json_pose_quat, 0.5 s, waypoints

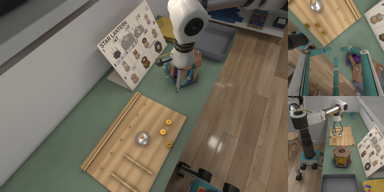R 418 -299 180, 0 0 -100, 34 -94 0, 37, tips 0 -25 199, 22 13 199, -22 13 199. Base. Camera 312 67 706, 33 -41 -85, -86 -51 -8
{"arm": {"position": [0.418, -0.299, 0.180], "rotation": [0.001, 0.985, 0.175, -0.001], "gripper": 0.037, "thumb": [0.000, -0.025, 0.199], "index": [0.022, 0.013, 0.199], "middle": [-0.022, 0.013, 0.199]}, "base": [0.000, 0.000, 0.000]}

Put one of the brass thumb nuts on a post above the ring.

{"arm": {"position": [0.402, -0.218, 0.173], "rotation": [-0.001, 0.961, 0.275, -0.002], "gripper": 0.035, "thumb": [0.000, -0.024, 0.199], "index": [0.021, 0.012, 0.199], "middle": [-0.021, 0.013, 0.199]}}
